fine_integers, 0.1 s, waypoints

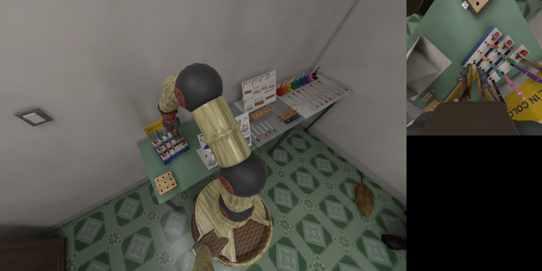R 565 1 210, 1 -2 -100, 71 71 -1, 10. Camera 35 150 969, 47 -33 -82, -58 -82 0
56475,70,21037,11961,28847,-220,952

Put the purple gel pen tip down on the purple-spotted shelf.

56569,-309,20648,12017,28981,88,853
